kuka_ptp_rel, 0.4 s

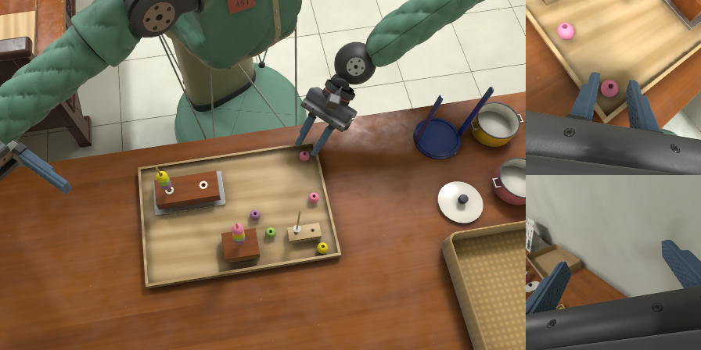R joints 4 73 52 118 -84 60 -5, 561 -607 489, 93 37 -7, 38 -92 14, 110. L joints 120 29 -122 139 -137 26 71, 512 -105 56, 23 -70 -68, -95 -31 0, 33. Torso joints 469. Camera 885 -469 1048, -34 22 -91, 56 83 -1

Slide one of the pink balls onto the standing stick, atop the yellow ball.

R: PTP_REL {A1 0.06, A2 0.14, A3 0.02, A4 -0.07, A5 0.07, A6 0.01, A7 0.06}
L: PTP_REL {A1 -5.07, A2 -0.06, A3 2.17, A4 -0.93, A5 -0.24, A6 3.15, A7 -2.95}
SET_torso({t1 -1.4})
